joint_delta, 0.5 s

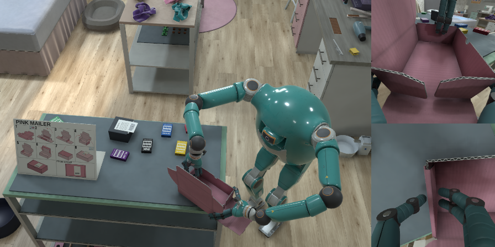R joints 103 50 -65 84 81 -96 -42, 589 -139 909, 11 -6 -99, -13 99 -8, 20, tips 0 -21 143, 12 17 145, -12 17 146. L joints 102 67 -100 91 9 32 162, 574 66 885, 17 -91 -39, -98 -19 3, 126, tips 0 98 129, 12 -98 131, -12 -96 132. Torso joints 410. Base. Camera 1340 680 2467, -45 -52 -73, -76 65 0

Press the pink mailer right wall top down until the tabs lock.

R526510537408555471398509t500497502i500506501m500506500 L500500500501500500500500t500500500i500500500m500499499
